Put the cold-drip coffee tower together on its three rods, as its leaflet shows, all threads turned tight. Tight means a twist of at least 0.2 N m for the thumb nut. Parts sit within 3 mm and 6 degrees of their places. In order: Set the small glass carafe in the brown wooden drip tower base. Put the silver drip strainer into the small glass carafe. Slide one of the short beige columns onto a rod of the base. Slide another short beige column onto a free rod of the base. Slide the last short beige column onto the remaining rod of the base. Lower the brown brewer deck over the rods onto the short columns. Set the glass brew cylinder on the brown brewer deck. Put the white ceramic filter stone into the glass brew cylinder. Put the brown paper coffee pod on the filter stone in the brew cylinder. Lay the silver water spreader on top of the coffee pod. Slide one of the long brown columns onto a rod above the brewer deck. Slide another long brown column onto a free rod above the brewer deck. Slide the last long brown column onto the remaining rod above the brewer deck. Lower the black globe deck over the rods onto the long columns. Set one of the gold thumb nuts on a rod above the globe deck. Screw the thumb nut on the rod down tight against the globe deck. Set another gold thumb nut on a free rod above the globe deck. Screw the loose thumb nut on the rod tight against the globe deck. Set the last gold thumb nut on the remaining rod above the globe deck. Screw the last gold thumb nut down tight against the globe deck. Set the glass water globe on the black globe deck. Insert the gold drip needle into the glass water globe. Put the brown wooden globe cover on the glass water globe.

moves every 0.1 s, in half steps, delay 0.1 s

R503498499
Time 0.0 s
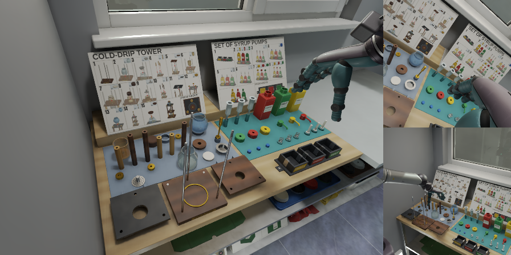C539 R573554340500600500473500596096t515488623i521606624m504606625r487607622l472604602e600467235

B503502501
B512507505
B524515510
B535522515
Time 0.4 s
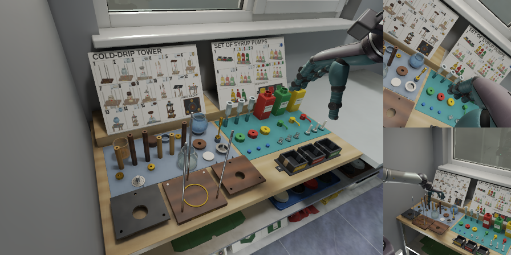C539 R572554341500600500472500596096t515488623i521606624m504606625r487607622l472604602e598467237

B544528518
B550532521
B553534522
B552534522
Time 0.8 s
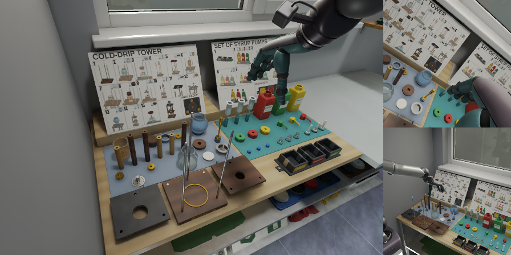C539 R545554355500600500467500594096t515488623i521606624m504606625r487607622l472604602e581467250

B549532521
B543528519
R504498495 B535522515
B525516511
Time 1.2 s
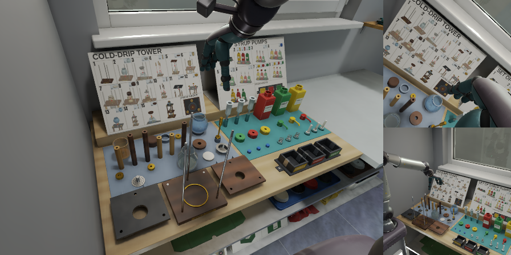C539 R518554367500600500461500592096t515488623i521606624m504606625r487607622l472604602e560467264

B514508506
hold
hold
hold
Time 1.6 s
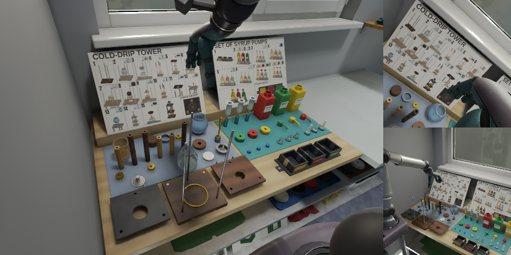C539 R512554370500600500460500592096t515488623i521606624m504606625r487607622l472604602e553467269

hold
hold
hold
hold
